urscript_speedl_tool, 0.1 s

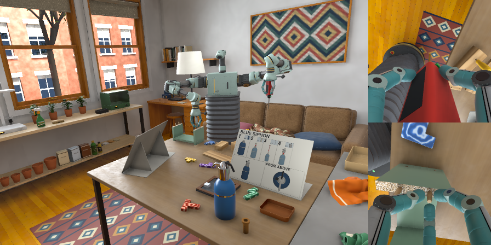R 68 548 1920, 0 100 0, -86 0 -52, 16, tips 0 -16 146, 14 8 146, -14 8 146. L 629 287 1799, 1 100 0, 10 0 -99, 38, tips 0 24 144, 18 -21 144, -30 -3 144. Base. Camera 705, -2 26 97, 100 7 0

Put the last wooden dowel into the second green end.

speedl(in_tool([-0.004, 0.008, -0.058, -0.01, 0.00, 0.44]), a=5) # right
rq_move(186) # right
set_thumb([0.000, -0.085, 0.000]) # right
set_index([0.075, 0.043, 0.000]) # right
set_middle([-0.075, 0.043, 0.000]) # right
speedl(in_tool([0.000, 0.000, 0.000, 0.00, 0.00, 0.00]), a=5) # left
rq_move(214) # left
set_thumb([0.000, 0.000, 0.000]) # left
set_index([0.000, 0.000, 0.000]) # left
set_middle([0.000, 0.000, 0.000]) # left
set_base([0.000, 0.000, 0.00])
